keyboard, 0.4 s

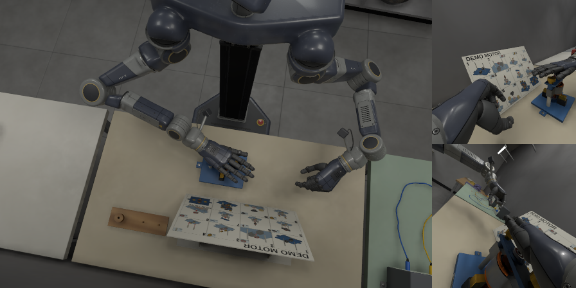R 49 1046 221, 42 86 -28, 72 -51 -47, 29, tips 55 104 75, 26 143 97, 5 153 102, -18 145 97, -40 123 85. L 281 998 166, -62 78 6, 49 32 81, 23, tips 15 -21 124, 15 -73 126, 7 -43 74, -10 -40 66, -21 -39 59. Base. Camera 2010, -1 96 27, 100 1 0

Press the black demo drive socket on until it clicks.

R> d1 f14 s1 L> x1
